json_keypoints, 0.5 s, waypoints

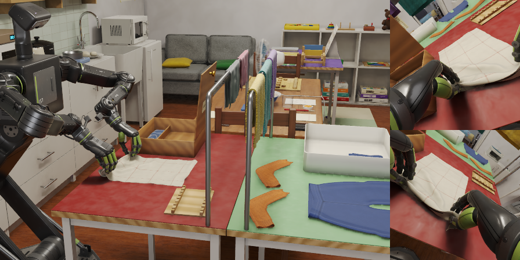R 383 -85 821, 7 15 -99, 100 0 7, 10, tips 15 35 124, 21 60 126, 4 61 125, -14 59 123, -30 61 111. L 413 84 820, 9 -14 -99, -100 -1 -9, 9, tips 15 -37 124, 21 -60 127, 4 -62 125, -14 -61 124, -30 -62 111. Base. Camera 1110 -1726 1527, -21 93 -30, 98 22 -1
{"right": {"points": [374.9, -103.4, 939.2, 368.3, -84.9, 819.9, 398.6, -84.9, 822.1], "thumb": [15.1, 35.3, 123.7], "index": [21.1, 60.4, 126.5], "middle": [3.6, 61.1, 125.3], "ring": [-13.9, 59.1, 122.7], "little": [-30.0, 61.4, 111.1]}, "left": {"points": [402.2, 100.8, 938.1, 398.0, 83.5, 818.5, 427.1, 83.7, 821.1], "thumb": [15.3, -36.7, 123.8], "index": [21.3, -60.0, 126.7], "middle": [3.8, -61.8, 125.2], "ring": [-14.1, -61.3, 123.6], "little": [-29.9, -62.3, 111.2]}, "base": [0.0, 0.0, 0.000]}

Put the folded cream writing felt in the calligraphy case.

{"right": {"points": [375.6, -103.8, 939.6, 349.1, -85.2, 818.8, 418.9, -85.2, 823.8], "thumb": [15.1, 14.5, 124.2], "index": [21.2, 79.4, 125.7], "middle": [4.3, 78.6, 125.6], "ring": [-12.3, 79.4, 121.6], "little": [-27.7, 81.7, 109.3]}, "left": {"points": [402.2, 100.3, 938.3, 377.7, 83.1, 817.0, 447.2, 83.5, 822.9], "thumb": [15.1, -14.9, 124.4], "index": [21.4, -79.4, 125.9], "middle": [3.7, -79.4, 125.6], "ring": [-12.3, -79.7, 121.2], "little": [-27.1, -81.7, 108.9]}, "base": [0.0, 0.1, 0.000]}
